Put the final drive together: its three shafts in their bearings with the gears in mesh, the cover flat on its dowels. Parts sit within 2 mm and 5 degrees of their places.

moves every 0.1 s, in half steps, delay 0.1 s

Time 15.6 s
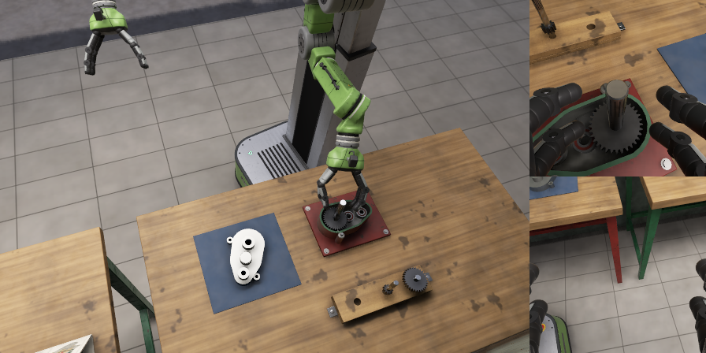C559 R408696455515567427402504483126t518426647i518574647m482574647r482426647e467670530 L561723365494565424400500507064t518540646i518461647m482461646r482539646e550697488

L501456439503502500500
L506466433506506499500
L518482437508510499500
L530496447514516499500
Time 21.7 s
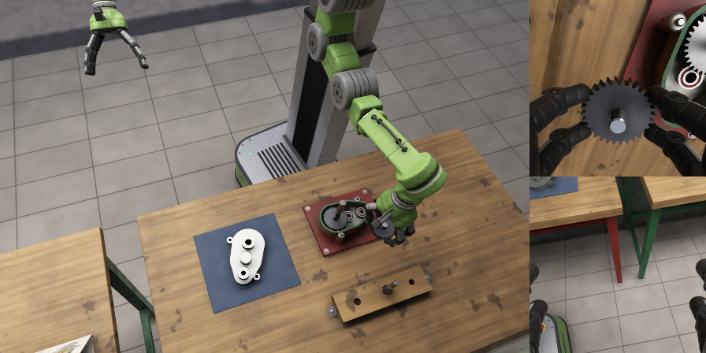C559 R408696455515567428402504483126t518426647i518574647m482574647r482426647e467670530 L586726352501600498440502580046t519531645i518469646m482469646r482531646e565679426

L448508563
L456522544
L469532522
L481534508
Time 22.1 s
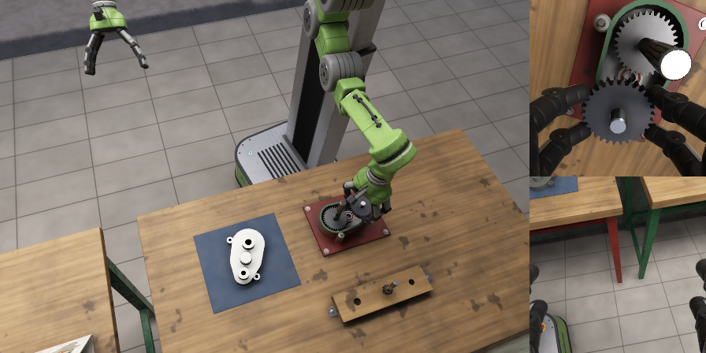C559 R408696455515567428402504483126t518426647i518574647m482574647r482426647e467670530 L575727366501600499440501580046t519531645i518469646m482469646r482531646e559680440

L490526500
L494514501502500501500
hold
hold
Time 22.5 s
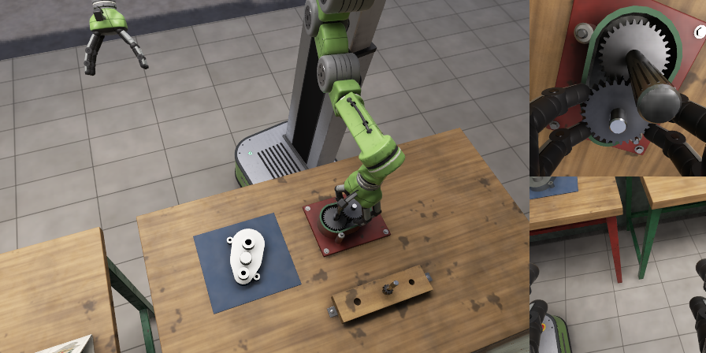C559 R408696455515567428402504483126t518426647i518574647m482574647r482426647e467670530 L572733366500600500440500580046t519531645i518469646m482469646r482531646e559682441

hold
L502500501
L502502501500498500500
Re500498500 L503506503e500512500
L503508503
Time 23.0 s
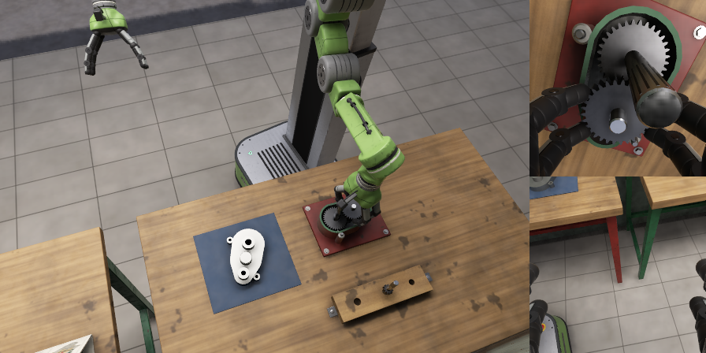C559 R408696455515567428402504483126t518426647i518574647m482574647r482426647e467670530 L572733366500600500440500580046t519531645i518469646m482469646r482531646e559682441

L502508501
L500506500
L502508501
L502508501
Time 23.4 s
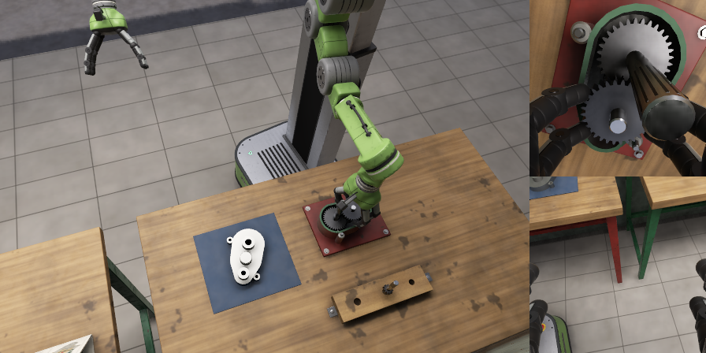C559 R408696455515567428402504483126t518426647i518574647m482574647r482426647e467670530 L572735366500600501439499580046t519531645i518469646m482469646r482531646e559684441

L500508503
L500508503
L502506501i501534487m501534487r501467488
Li501534487m501534487r501467488
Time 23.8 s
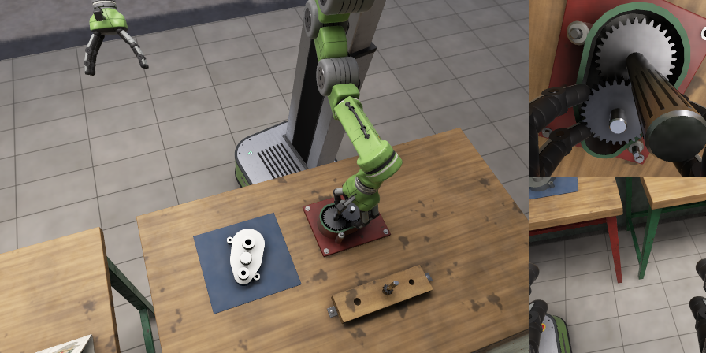C559 R408696455515567428402504483126t518426647i518574647m482574647r482426647e467670530 L572737367500600500439500580046t519531645i518469646m482469646r482531646e559685441

Li501534487m501533487r501466488
Li501534487m501533487r501467488
Li501534487m501533487r501467488
Lt500488498i501518496m501518496r501482496
Lt500499500i500501500m500500501r500499500
L502498501t500501500i500499500m500499500r500501500
Lt500501500i500498500m500499500r500501500
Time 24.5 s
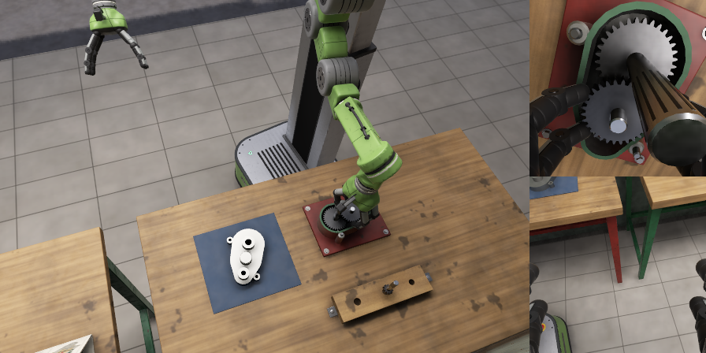C559 R408696455515567428402504483126t518426647i518574647m482574647r482426647e467670530 L572737367500600501439499580048t519532646i518469646m482469646r482532646e559685441

Lt500501500i500498500m500499500r500501500
Lt500502500i500497500m500498500r500501500
Lt500506500i500491500m500493500r500505500
Lt499507500i500491500m500492499r500506500
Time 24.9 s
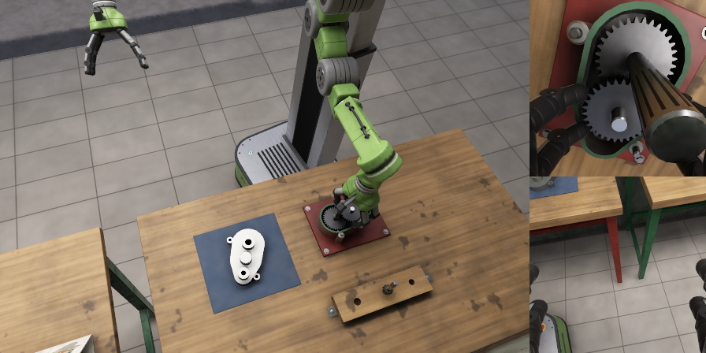C559 R408696455515567428402504483126t518426647i518574647m482574647r482426647e467670530 L572737367500600500439500580052t519535646i518467646m482467647r482535646e559685441

Lt499505500i500494500m500494500
Lt500501500i500499500m500498500r500502500
hold
L500502500
hold
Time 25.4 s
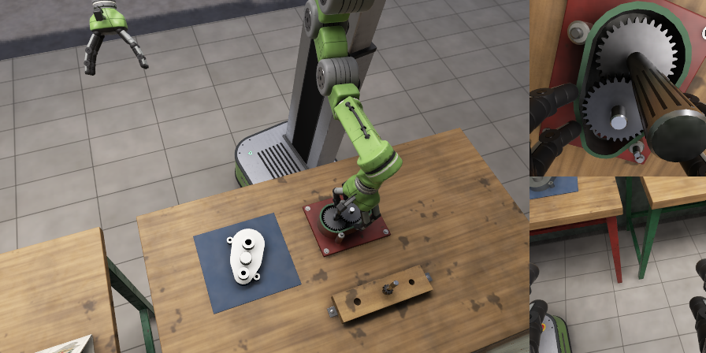C559 R408696455515567428402504483126t518426647i518574647m482574647r482426647e467670530 L572737366500600500439500580065t519541646i518459646m482460646r482540646e559685441

L502502501
hold
hold
L502492501t500497500i500503500m500503500r500497500
L503478503t500492500i500509500m500508500r500492500
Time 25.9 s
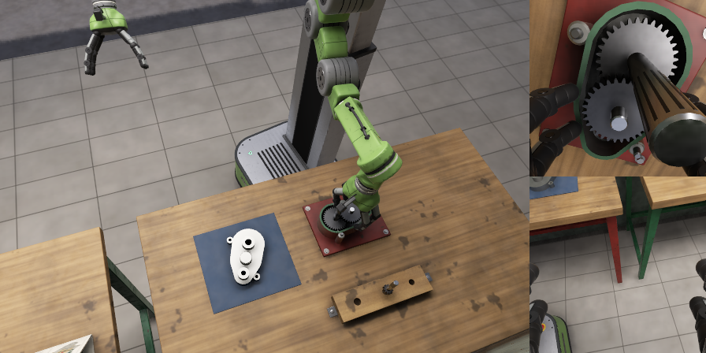C559 R408696455515567428402504483126t518426647i518574647m482574647r482426647e467670530 L572737366500600500439500580065t519540646i518460646m482460646r482540646e559685441

L507458504t500488500i500512500m500512500r500488500
L513442506t500488500i500512500m500512500r500488500
L515428504499498502500t500489500i500511500m500512500r500488500
L516426500497496503500t500498500i500503500m500503500r500497500
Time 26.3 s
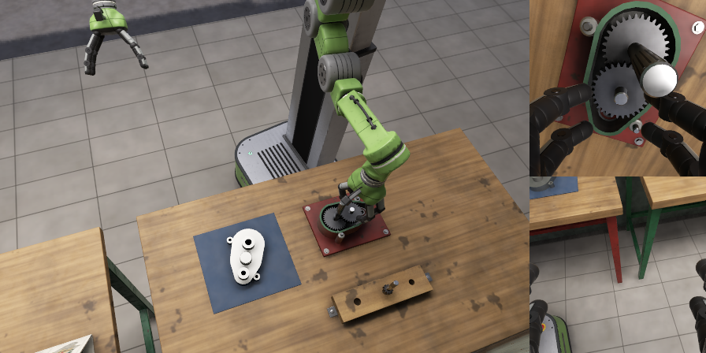C559 R408696455515567428402504483126t518426647i518574647m482574647r482426647e467670530 L574727367500600500439500579039t519527646i518472646m482472646r482528646e559681441

L517440488494492508500t500491497i500514496m500514496r500486496
L520462475491486511500t500497500i500503500m500503500r500497500
L522484461487480515500i500503501m500503501r500497501
L521498452482476519500t500499500i500502500m500503500r500498500
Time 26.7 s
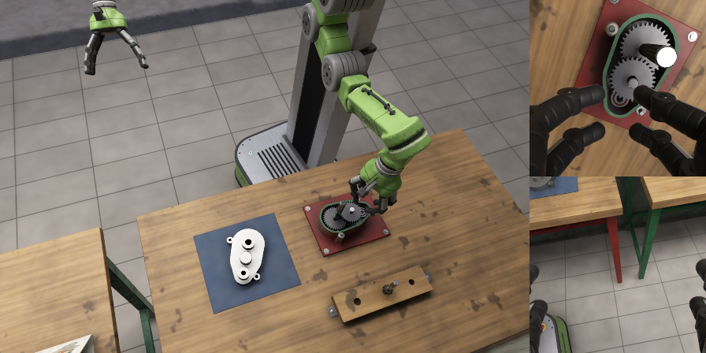C559 R408696455515567428402504483126t518426647i518574647m482574647r482426647e467670530 L577716363494600494433500575024t519520645i518481645m482481645r482519645e561678438

L521508450479474519500t500488496i500518493m500518493r500482493
L520510447478474518500t500499500i500502499m500502499r500498499
L520510447475474518500t500494499i500509498m500509498r500491498
L520510447473474517500t500506503i500490504m500490504r500510504
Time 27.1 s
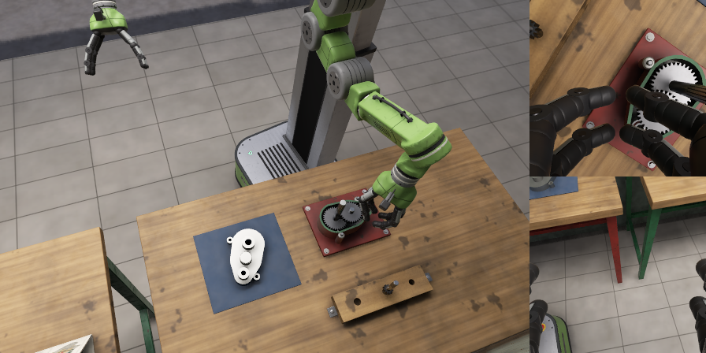C559 R408696455515567428402504483126t518426647i518574647m482574647r482426647e467670530 L581717351483596478421500561011t519515644i518489643m482489643r482511643e565680434

L519512448475472515500
L517512447473472514500i500491503m500491503r500509503
L519512448471472513500
L519510448471474510500
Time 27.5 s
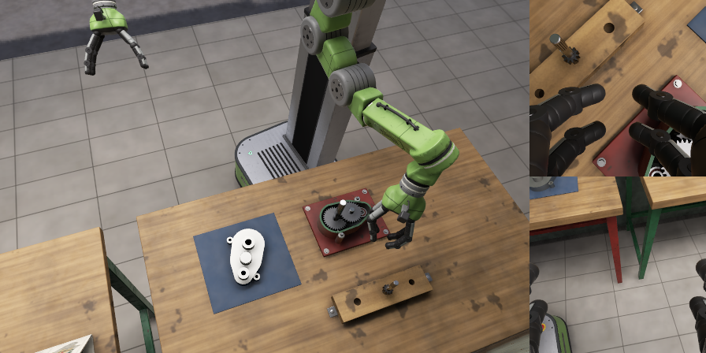C559 R408696455515567428402504483126t518426647i518574647m482574647r482426647e467670530 L584719339479588458410499544023t519519647i518481646m482481646r482519646e567685433

L517512447471472510500
L517512447470472509500
L516514449471474507500
L515516453472476506500
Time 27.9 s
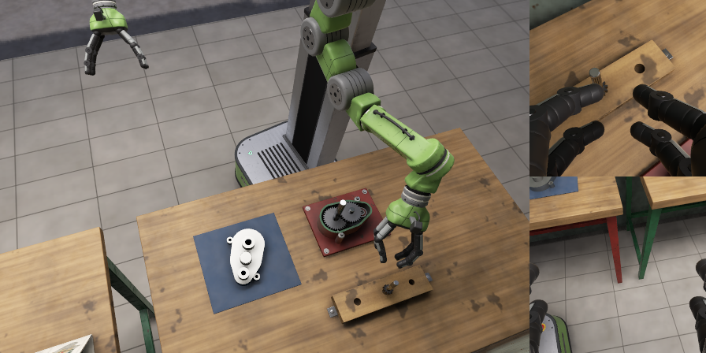C559 R408696455515567428402504483126t518426647i518574647m482574647r482426647e467670530 L588721327483576438403499526024t519520647i518480647m482480647r482520647e568690434

L513520462475480503500
L509524474482484500500
L506522487490490500500
L501516496
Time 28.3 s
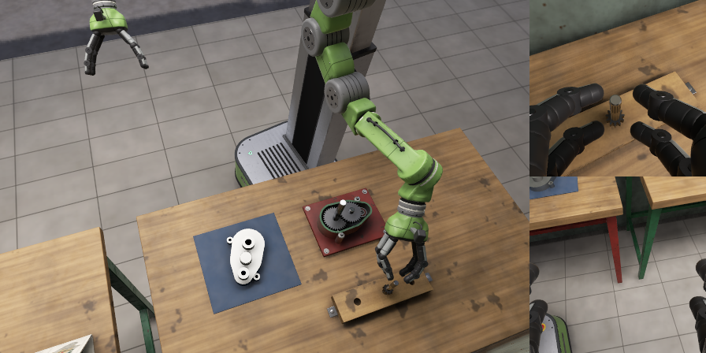C559 R408696455515567428402504483126t518426647i518574647m482574647r482426647e467670530 L591725319490566426401500514024t519520647i518480647m482480647r482520647e567695435

L500508500
hold
hold
L502508501e499492504
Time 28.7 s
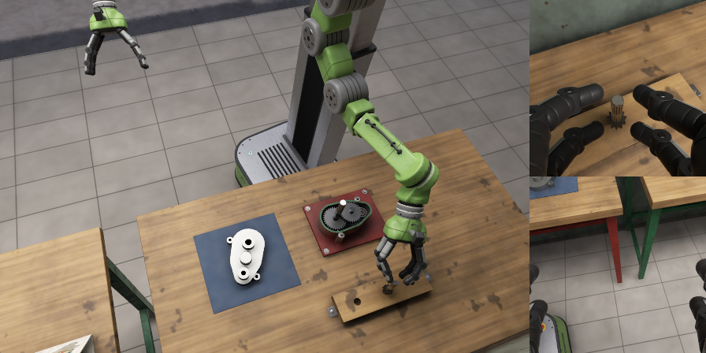C559 R408696455515567428402504483126t518426647i518574647m482574647r482426647e467670530 L591726319490566425401500513024t519520647i518480647m482480647r482520647e566696436

L502518501e499496504
L500530503
L500536503t500497500i500503500m500503500r500497500
L500526500497500500500t500495500i500505500m500505500r500495500
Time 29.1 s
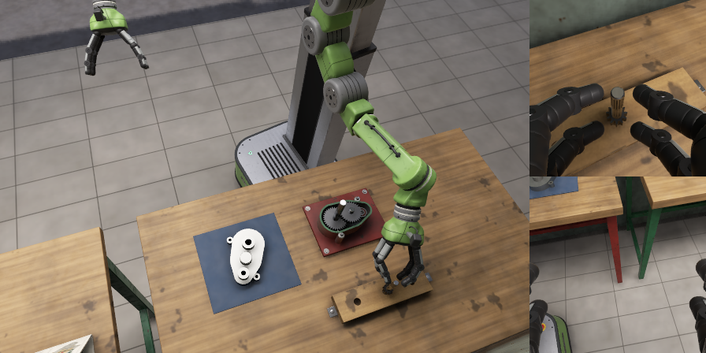C559 R408696455515567428402504483126t518426647i518574647m482574647r482426647e468669530 L591731319490566425401500513024t519520647i518480647m482480647r482520647e566695436

L502516501t500495500i500505500m500505500r500495500
L502506501t500495500i500505500m500505500r500495500
Lt500495500i500505500m500505500r500495500
Lt500495500i500505500m500505500r500495500
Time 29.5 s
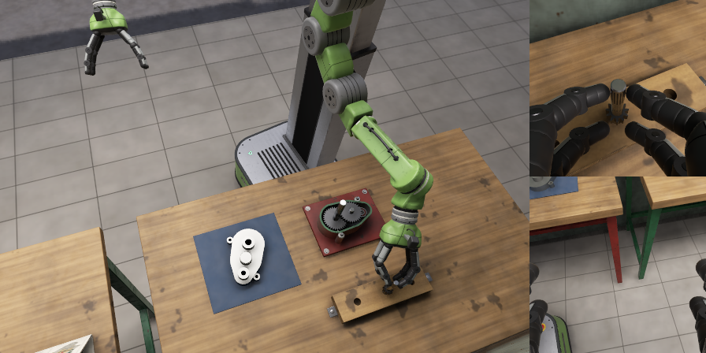C559 R408696455515567428402504483126t518426647i518574647m482574647r482426647e468669530 L591734319490565424401500513012t519513647i518486647m482486647r482514647e566697437

Lt500499500i500501500m500506500r500495500
Lm500506500r500495500
Li500500499m500506500r500495500
Lt500498499i500503499m500502499r500499499
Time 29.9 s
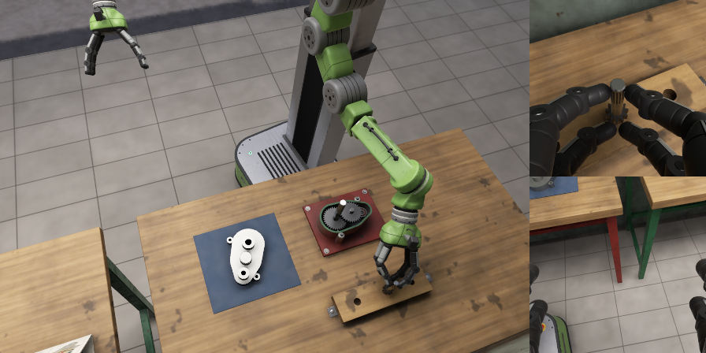C559 R408696455515567428402504483126t518426647i518574647m482574647r482426647e468669530 L591734319490565424401500513010t519512647i518486647m482493647r482508647e566697437

Lt500492496i500512495m500509495r500491495
Lt500486494i500521491m500518490r500482491
Lt500482491i500526487m500523486r500477487
hold
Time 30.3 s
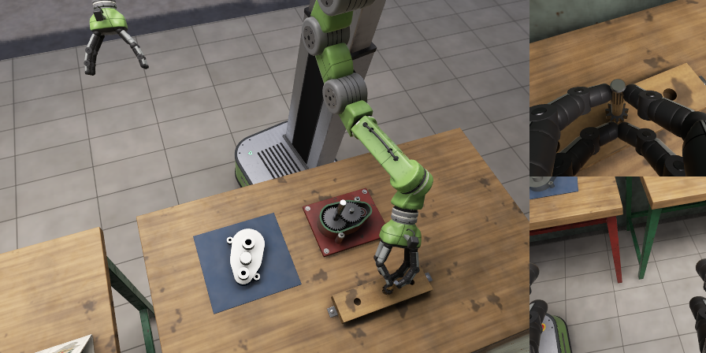C559 R408696455515567428402504483126t518426647i518574647m482574647r482426647e468669530 L591734319490565425401500513007t519511646i518488646m482495646r482506645e566697437

Lt500483492i500524488m500521488r500479488
Lm500521488
L500496503
L500490503
L500476503
L501462508
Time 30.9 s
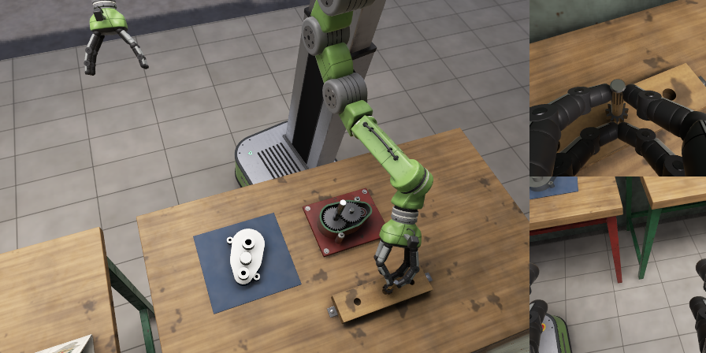C559 R408696455515567428402504483126t518426647i518574647m482574647r482426647e468669530 L591733319490565425401500513006t519510646i518488646m482495645r482506645e566697437

L497454526
L493456546
L489464571
L485474591
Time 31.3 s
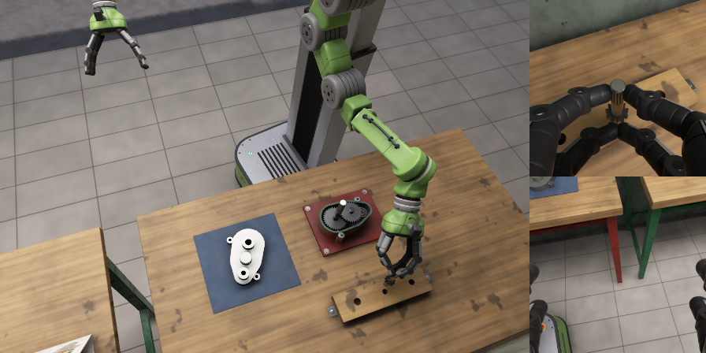C559 R408696455515567428402504483126t518426647i518574647m482574647r482426647e468669530 L590725324491565424401500512006t519510646i518488646m482495645r482506645e564695441

L483480603
L484484605
L484486608
L484486608
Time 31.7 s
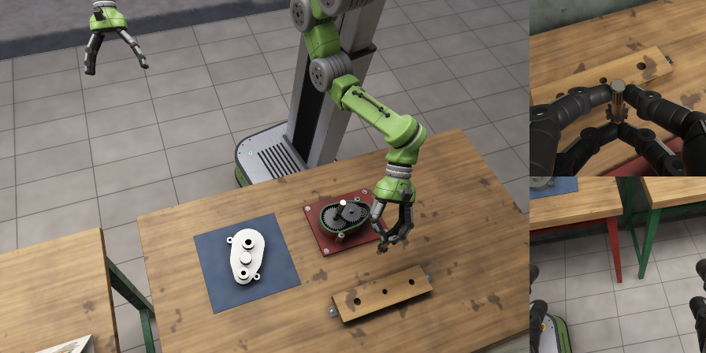C559 R408696455515567428402504483126t518426647i518574647m482574647r482426647e468669530 L587720344491565424401500512006t519510646i518488646m482495645r482506645e557695458

L483488603
L484494595
L488510578
L492524558
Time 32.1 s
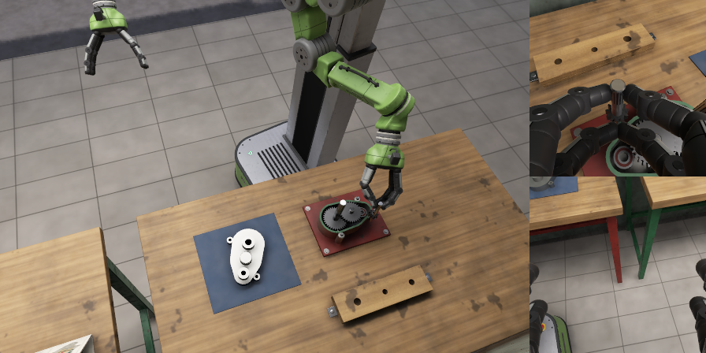C559 R408696455515567428402504483126t518426647i518574647m482574647r482426647e468669530 L583717366491565424401500512006t519510646i518488646m482495645r482506645e545692475

L496534533
L499536514
L500528503
L502516501
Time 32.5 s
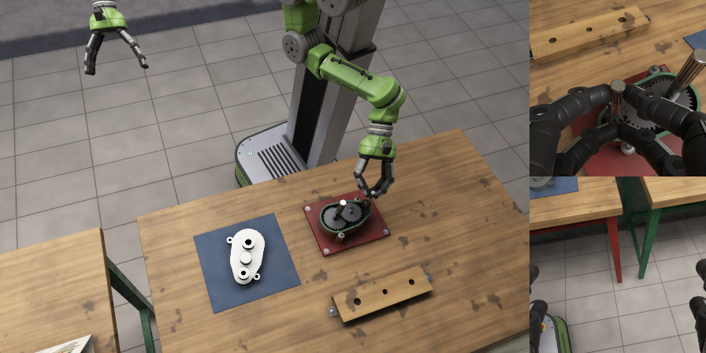C559 R408696455515567428402504483126t518426647i518574647m482574647r482426647e468669530 L582723374490565424401500513006t519510646i518488646m482495645r482506645e539691480

L502506501
hold
hold
L503502500500504500500
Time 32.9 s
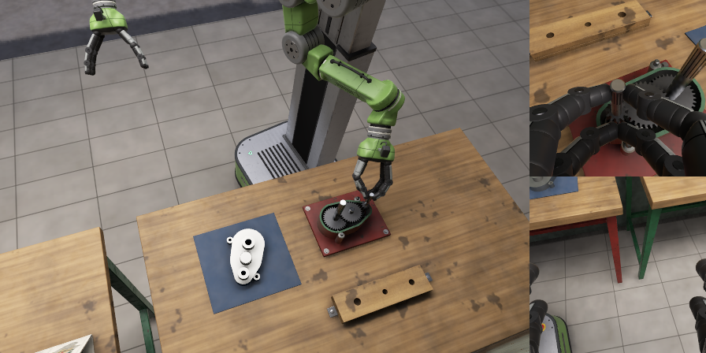C559 R408696455515567428402504483126t518426647i518574647m482574647r482426647e468669530 L582725374490565424401500513006t519510646i518488646m482495645r482506645e539692480

Re500498500 L506504499500512503500e509518476
L508508499500514503500
L506510499
L503508500500504500500
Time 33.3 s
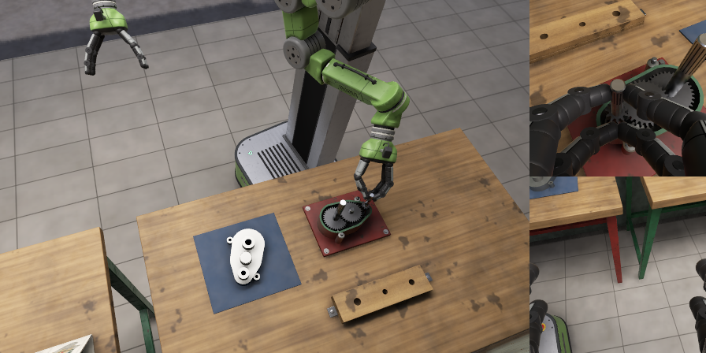C559 R408696455515567428402504483126t518426647i518574647m482574647r482426647e468669530 L582726374485565425402499519006t519510646i518488646m482495645r482506645e540694477

L500512503
L500514503500500500500
L502500501
hold
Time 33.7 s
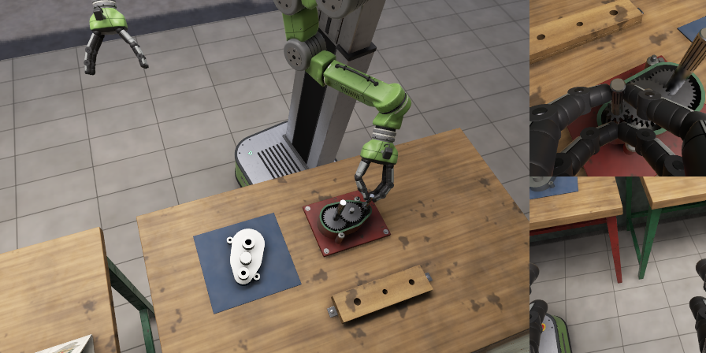C559 R408696455515567427402504483126t518426647i518574647m482574647r482426647e468669530 L582727374484564425402499520006t519510646i518489646m482495645r482506645e540695476

hold
hold
hold
hold
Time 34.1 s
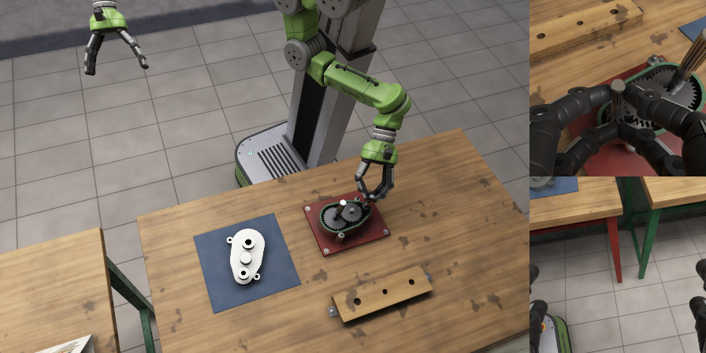C559 R408696455515567428402504483126t518426647i518574647m482574647r482426647e468669530 L583727374484565426402499520006t519510646i518488646m482495645r482506645e540694476

L499498502
L500496500
Re500498500 L502494501e501510498
L502494501
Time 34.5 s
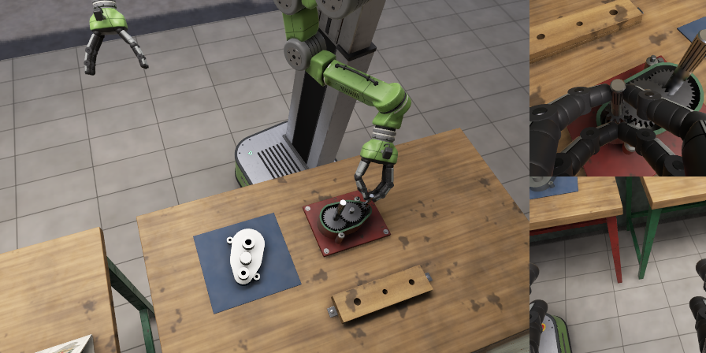C559 R408696455515567428402504483126t518426647i518574647m482574647r482426647e468669530 L582726374484565426402499520006t519510646i518488646m482495645r482506645e540694476

hold
hold
L502500501
hold
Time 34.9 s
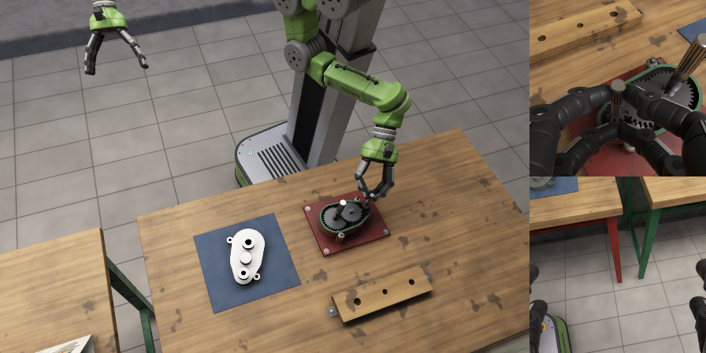C559 R408696455515567428402504483126t518426647i518574647m482574647r482426647e468669530 L582725374484565426402499520006t519510646i518488646m482495645r482506645e541696476

hold
L502504501
L502506501499502502500
L503508500
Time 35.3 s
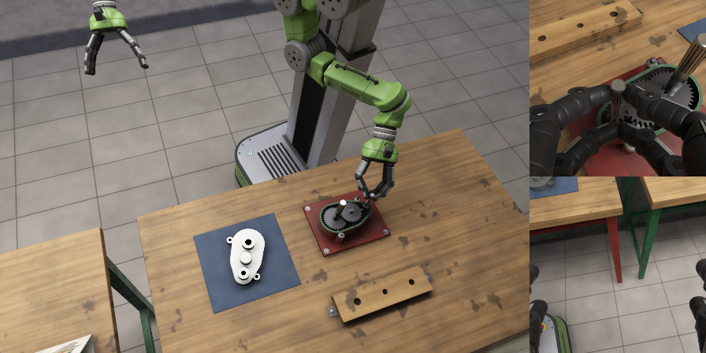C559 R408696455515567428402504483126t518426647i518574647m482574647r482426647e468669530 L582726374484565426402499520006t519510646i518488646m482495645r482506645e540696476

L503510500
L502510501
L500510503
L502510501
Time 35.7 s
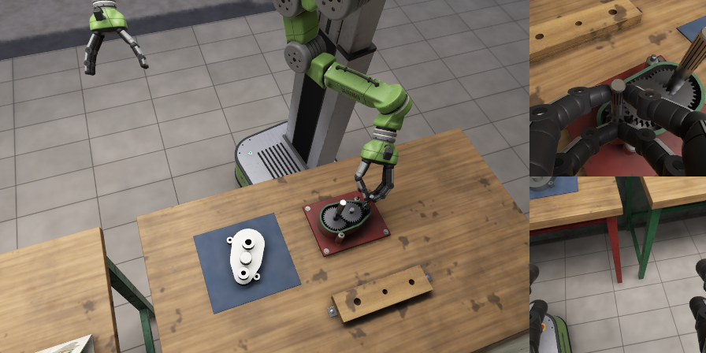C559 R408696455515567428402504483126t518426647i518574647m482574647r482426647e468669530 L582727374483564425402498521006t519510646i518488646m482495645r482506645e541696476

L502510501
L502510501
L502510501
hold
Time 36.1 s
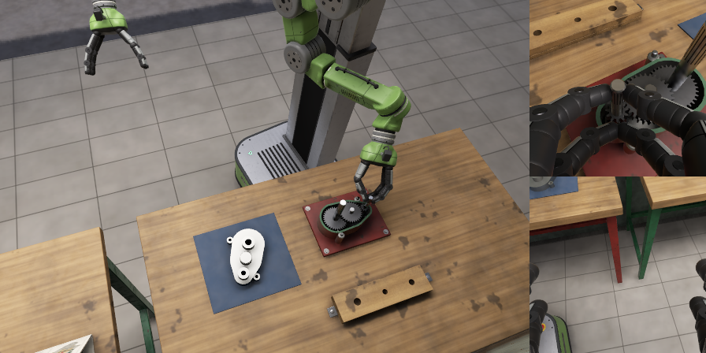C559 R408696455515567428402504483126t518426647i518574647m482574647r482426647e468669530 L582729374483564425402498521006t519510646i518488646m482495645r482506645e540697476

hold
hold
Lt500491497i500513495m500511495r500489495
Lt500501500i500501500m500501500r500499500
L502500501i500499500m500499500r500501500
